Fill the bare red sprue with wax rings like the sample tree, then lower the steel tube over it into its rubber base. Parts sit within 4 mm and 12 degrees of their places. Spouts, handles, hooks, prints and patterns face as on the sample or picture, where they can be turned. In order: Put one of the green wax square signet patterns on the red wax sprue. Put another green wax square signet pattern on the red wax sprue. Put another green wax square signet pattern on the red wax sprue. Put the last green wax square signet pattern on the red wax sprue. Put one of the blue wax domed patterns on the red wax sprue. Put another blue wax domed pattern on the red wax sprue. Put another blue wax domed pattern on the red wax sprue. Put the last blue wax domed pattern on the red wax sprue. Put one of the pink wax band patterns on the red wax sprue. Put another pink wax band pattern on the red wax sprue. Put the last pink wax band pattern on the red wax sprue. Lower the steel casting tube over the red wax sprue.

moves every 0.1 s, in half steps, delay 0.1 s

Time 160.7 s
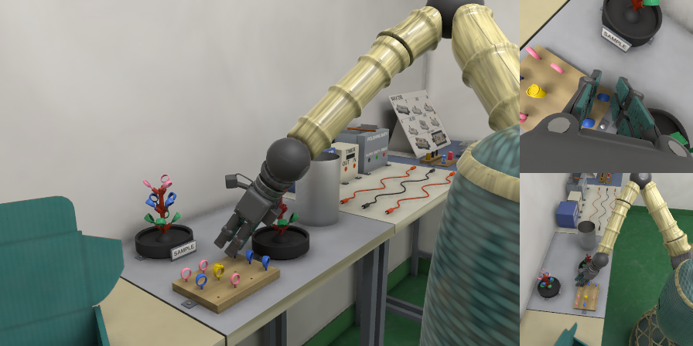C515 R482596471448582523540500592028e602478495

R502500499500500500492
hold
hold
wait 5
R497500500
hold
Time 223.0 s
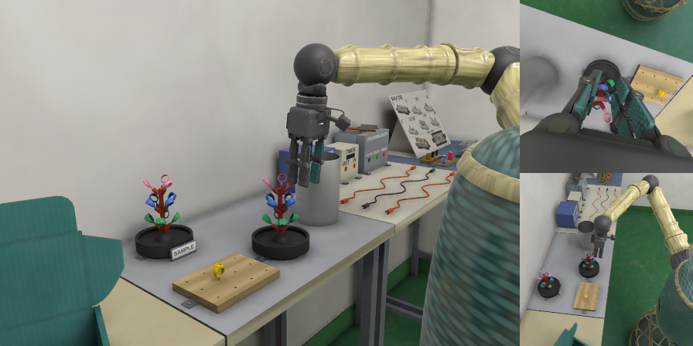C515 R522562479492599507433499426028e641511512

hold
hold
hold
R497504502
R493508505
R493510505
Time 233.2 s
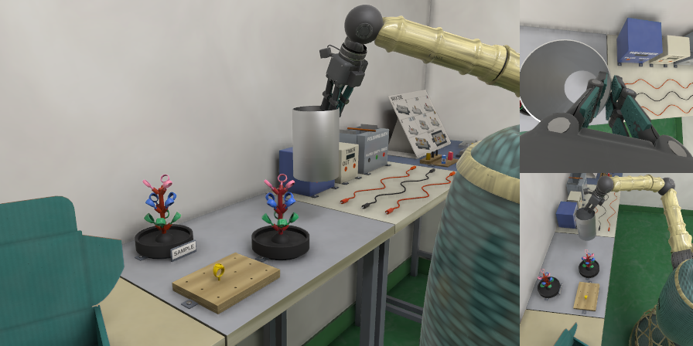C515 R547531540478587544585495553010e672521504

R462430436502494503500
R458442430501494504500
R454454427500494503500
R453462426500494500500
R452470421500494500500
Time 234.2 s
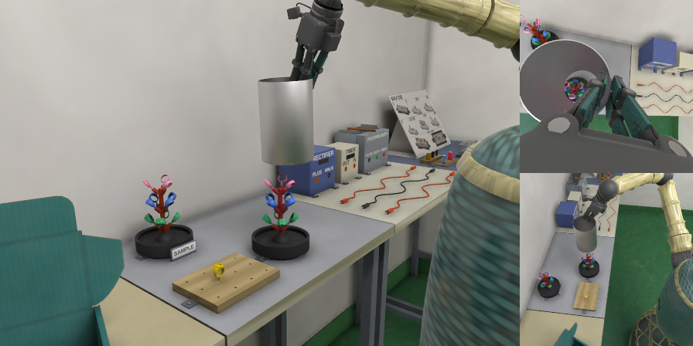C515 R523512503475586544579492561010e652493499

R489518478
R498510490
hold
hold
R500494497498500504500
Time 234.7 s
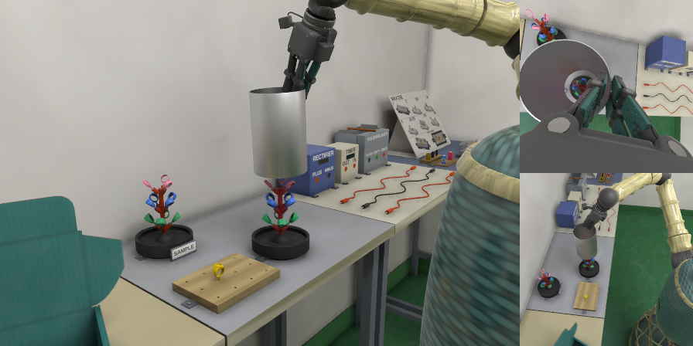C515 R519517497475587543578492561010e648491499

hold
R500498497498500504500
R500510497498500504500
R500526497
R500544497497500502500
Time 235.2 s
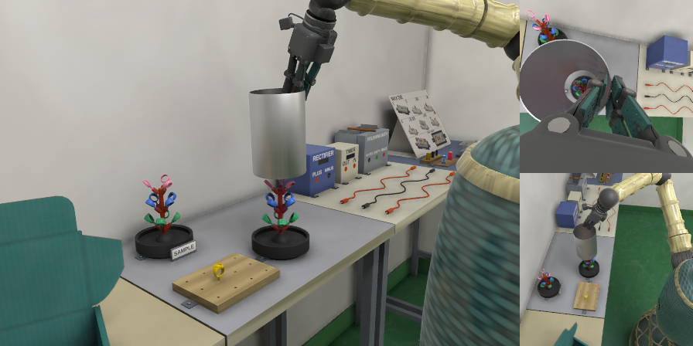C515 R519519497474587543579493561010e649492500

R500558497495500503500
R500564497
R500564497
R500564497
R500564497
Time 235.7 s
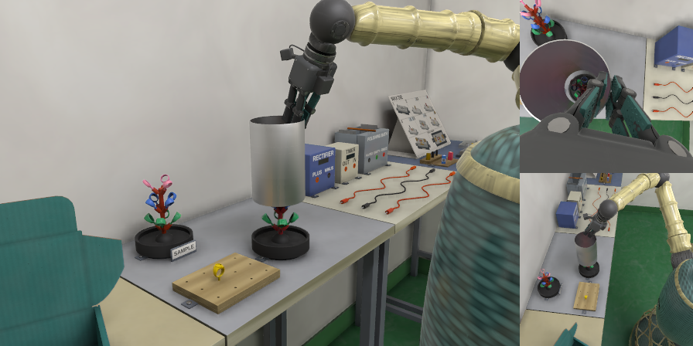C515 R519535497473587542579495561010e650498503

R502562496
R502558496e496526512
R501544494e498524511
R502530496
R502512496
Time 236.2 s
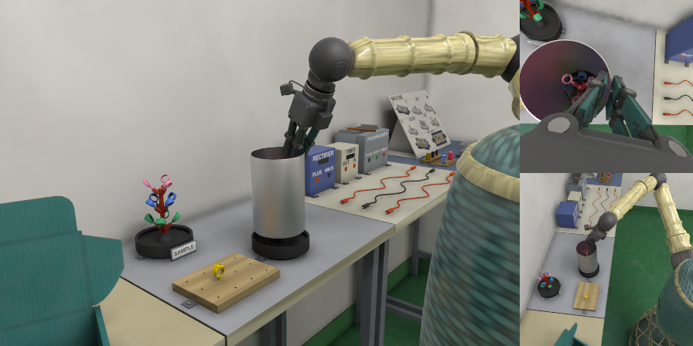C515 R519553497473587542579494561010e650504506

R500498497
hold
R500494497
hold
hold
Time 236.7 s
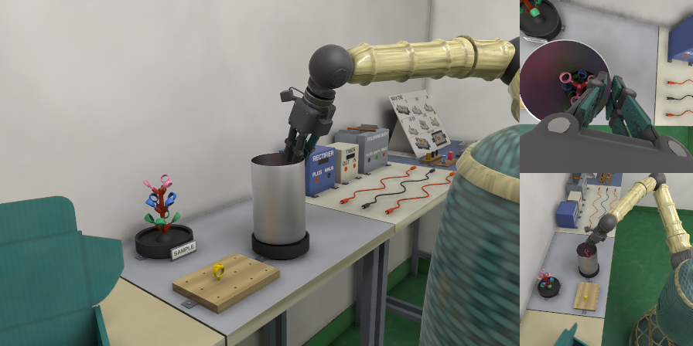C515 R519555497473587542579495562010e650505507

R499492496
hold
hold
hold
R502500496
R503508498
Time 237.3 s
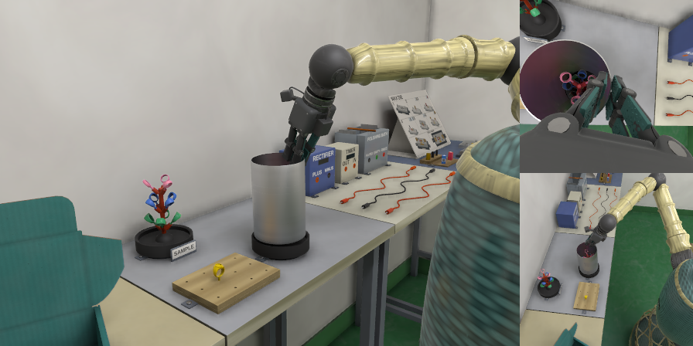C515 R519555497473587542579495562010e650505507

R503512498
R503514498
R502516499
R500524500
R497528502
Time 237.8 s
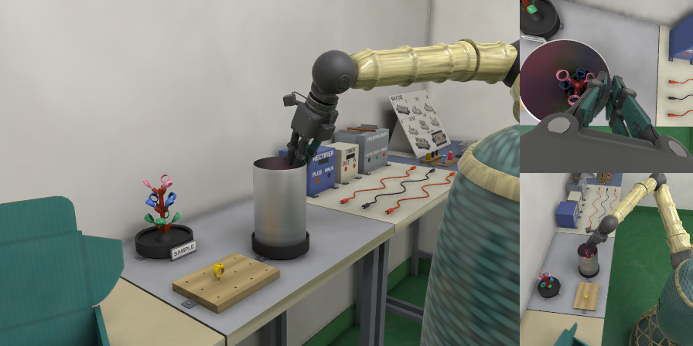C515 R521558497472586542579495561010e651507507

R497528500
R496526498
hold
hold
R499510496
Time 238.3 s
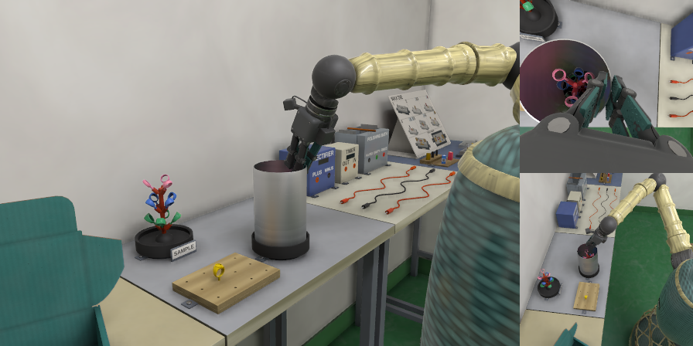C515 R521560498473587542579495561010e651508508

R502504496500498497512
hold
hold
R500500497
R499496498
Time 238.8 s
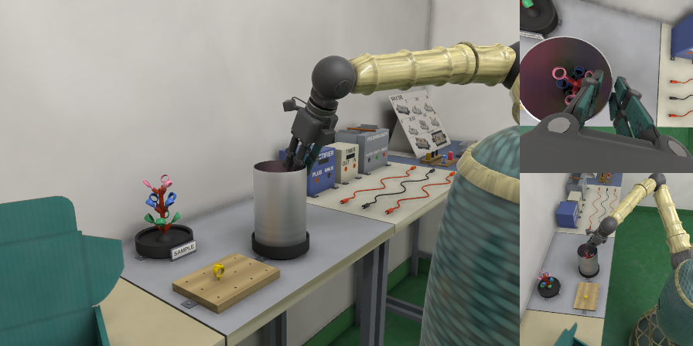C515 R521561498473587542578494562022e651508507

R499482498
R500462500
R502440499
R505422494
R517414486e514482485
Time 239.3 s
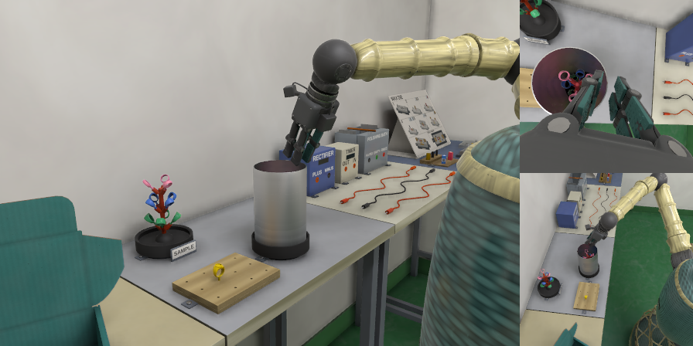C515 R521551498473587542578494562022e652505506

R531416478
R549434468
R558454461
R552474466
R537490476
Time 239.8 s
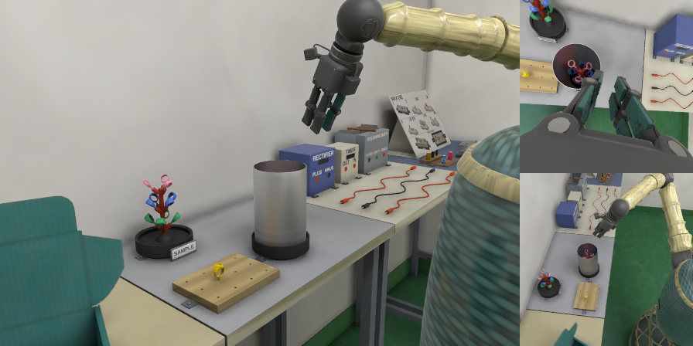C515 R533533490473587542578495562022e660503502

R518498487
hold
R499500498
hold
hold
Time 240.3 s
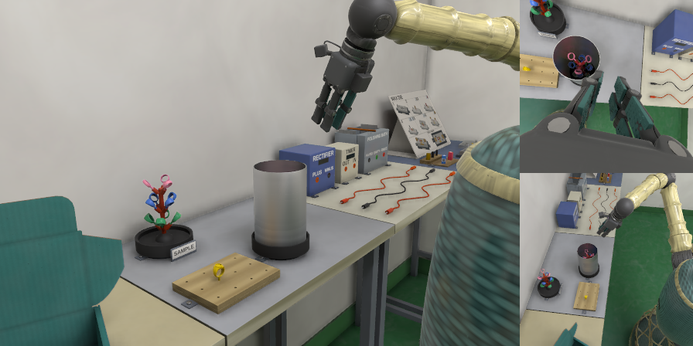C515 R536532488473587542578494562022e664504501

hold
hold
hold
hold
hold
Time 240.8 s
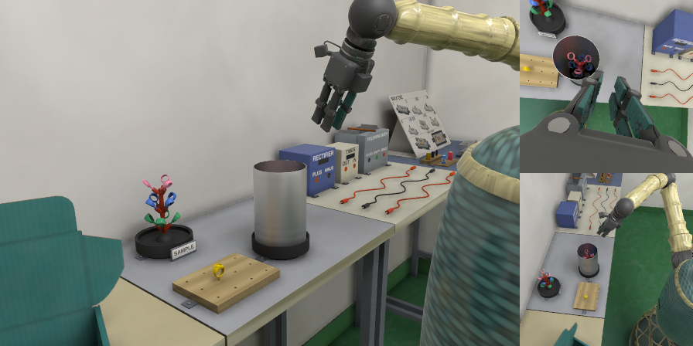C515 R536532488473587542578494562022e664504501

hold
hold
hold
hold
hold
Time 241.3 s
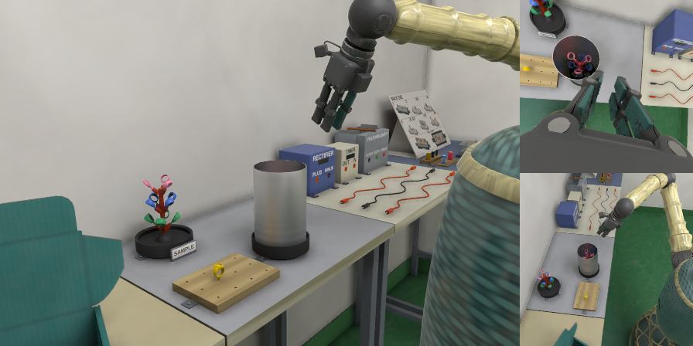C515 R536532488473587542578494562022e664504501

done
